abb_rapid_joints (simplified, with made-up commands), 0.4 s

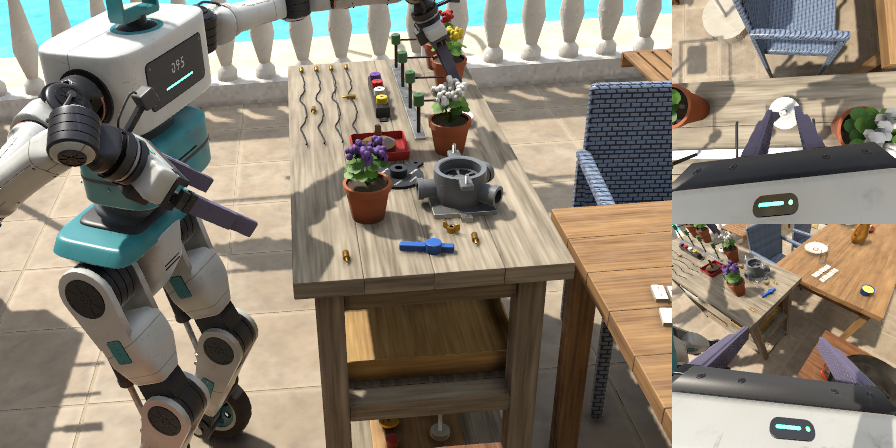R joints 50 80 -15 87 -60 94 -39, 457 -401 343, 39 64 -66, 81 -58 -9, 128. L joints 82 74 -78 54 -98 69 10, 518 710 133, 35 19 -92, 50 -86 1, 40. Torso joints 366. Base. Camera 1027 -1328 932, -34 79 -51, 93 36 -5
T_ROB_R: MoveAbsJ [49.9,79.9,-15.1,86.9,-59.6,93.5,-38.5], v10, fine, tool0;
T_ROB_R: g_MoveTo 128.0;
T_ROB_L: MoveAbsJ [82.0,74.1,-77.9,53.6,-97.9,68.8,10.0], v10, fine, tool0;
T_ROB_L: g_MoveTo 39.6;
Set_torso [365.9];
Set_base [0.0,0.0,0.0];

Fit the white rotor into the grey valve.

T_ROB_L: MoveAbsJ [76.7,73.1,-77.5,51.8,-96.8,63.4,9.6], v100, fine, tool0;
Set_base [0.1,0.0,0.0];
